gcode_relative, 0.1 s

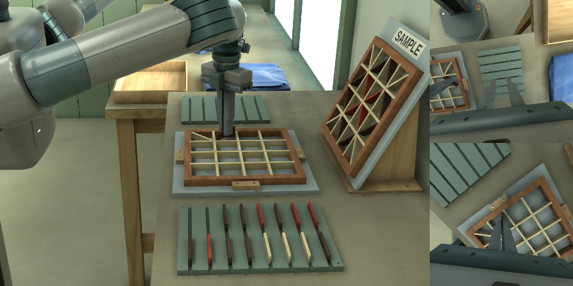R 541 132 35, 0 -1 -100, 71 -70 1, 5. L 530 372 156, 0 0 -100, 0 100 0, 30. Camera 455 -1127 602, 4 90 -43, 100 -4 0

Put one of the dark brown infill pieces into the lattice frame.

T1 G91 G1 X0.0 Y0.0 Z0.0 A0.0 B0.0 C0.0 S0.0
